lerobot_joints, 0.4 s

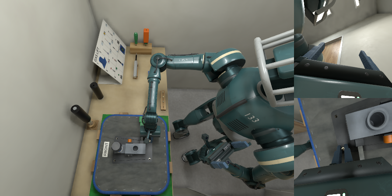R joints 79 30 -100 95 81 -55 -5, 473 -34 93, 10 34 -94, 95 -32 -1, 10. L joints -10 18 -33 129 13 76 -149, 226 156 421, -6 11 99, 95 31 2, 110. Torso joints 412. Base. Camera 559 105 964, -16 -43 -89, -95 30 3
{"right_j1.pos": 78.9, "right_j2.pos": 29.6, "right_j3.pos": -100.0, "right_j4.pos": 94.9, "right_j5.pos": 81.3, "right_j6.pos": -54.9, "right_j7.pos": -4.9, "right_grip.pos": 9, "left_j1.pos": -10.0, "left_j2.pos": 18.2, "left_j3.pos": -33.0, "left_j4.pos": 129.4, "left_j5.pos": 12.6, "left_j6.pos": 75.9, "left_j7.pos": -148.7, "left_grip.pos": 100, "t1.pos": 412.3, "forward.pos": 0.0, "left.pos": 0.0, "turn_left.pos": 0.0}

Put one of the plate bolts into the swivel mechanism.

{"right_j1.pos": 78.9, "right_j2.pos": 29.6, "right_j3.pos": -100.0, "right_j4.pos": 95.0, "right_j5.pos": 81.0, "right_j6.pos": -54.9, "right_j7.pos": -4.2, "right_grip.pos": 18, "left_j1.pos": -10.0, "left_j2.pos": 18.2, "left_j3.pos": -33.0, "left_j4.pos": 129.4, "left_j5.pos": 12.6, "left_j6.pos": 75.9, "left_j7.pos": -148.7, "left_grip.pos": 100, "t1.pos": 412.3, "forward.pos": 0.0, "left.pos": 0.0, "turn_left.pos": 0.0}
